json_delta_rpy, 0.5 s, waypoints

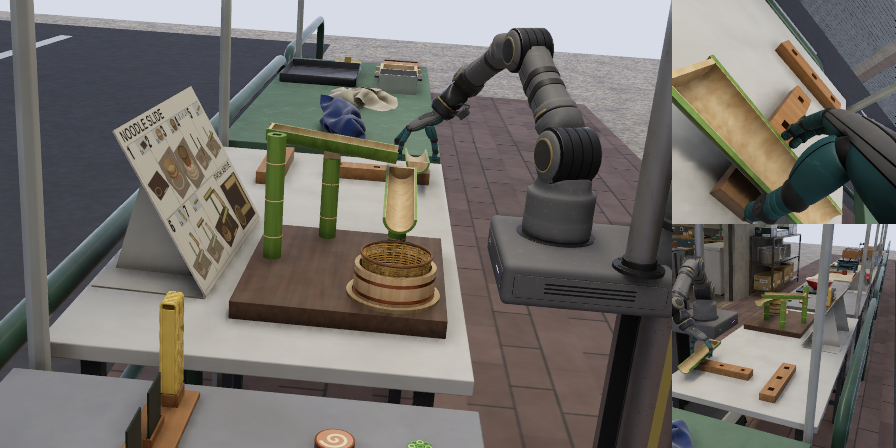R 326 -456 68, 0 0 -100, 100 0 0, 73, tips 13 -4 104, 18 82 105, 4 82 105. Base. Camera 393 1635 582, 5 -95 -32, -99 -8 6

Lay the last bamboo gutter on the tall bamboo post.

{"arm": {"position": {"x": 0.1, "y": -0.1, "z": 0.0}, "grip": 0.60, "thumb": {"thumb_x": 2.0, "thumb_y": 13.0, "thumb_z": 0.0}, "index": {"index_x": 0.0, "index_y": -12.0, "index_z": 0.1}, "middle": {"middle_x": 0.0, "middle_y": -12.0, "middle_z": 0.0}}}
